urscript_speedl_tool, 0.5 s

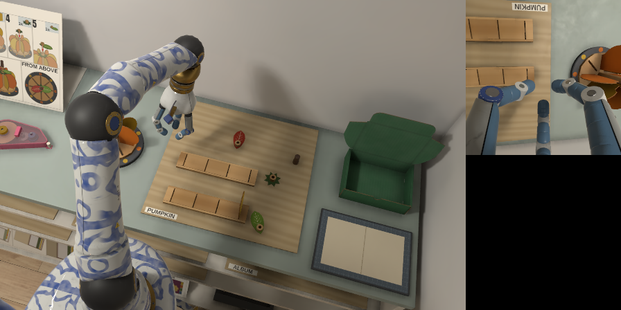R -90 988 692, -16 97 -20, -73 2 69, 28, tips 0 -22 146, 19 11 146, -19 11 146. Base. Camera 1145, 6 85 53, 100 -7 0

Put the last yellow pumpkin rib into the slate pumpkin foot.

speedl(in_tool([-0.032, -0.266, 0.023, 0.19, -0.03, -0.71]), a=5)
rq_move(204)
set_thumb([0.000, 0.000, 0.000])
set_index([0.000, 0.000, 0.000])
set_middle([0.000, 0.000, 0.000])
set_base([0.000, 0.000, 0.000])
